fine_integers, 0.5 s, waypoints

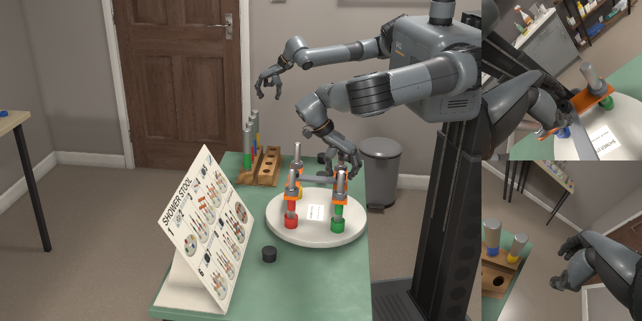R 430 -521 234, 0 -1 -100, 86 -51 0, 49, tips 17 14 124, 26 79 124, 6 80 125, -13 41 67. L 323 46 179, 1 1 -100, 93 -37 0, 41, tips 17 -18 123, 26 -75 125, 6 -76 125, -13 -40 66. Base. Camera 800 1314 916, -12 -88 -46, -99 15 -3
43009,-52148,23379,27269,15513,-92,4920,1683,1394,12357,2649,7910,12437,560,8020,12504,-1313,4053,6664,32288,4564,17890,-26026,-17557,-184,4118,1695,-1776,12340,2610,-7509,12453,560,-7579,12507,-1308,-3993,6644,0,0,0

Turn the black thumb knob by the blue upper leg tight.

43005,-52135,23379,27269,15508,-98,4882,1682,1379,12357,2670,7958,12482,560,8005,12502,-1333,4060,6630,32056,4676,17825,-14551,-27887,-82,4115,1695,-1790,12341,2644,-7512,12452,560,-7586,12503,-1325,-3988,6663,1,0,3
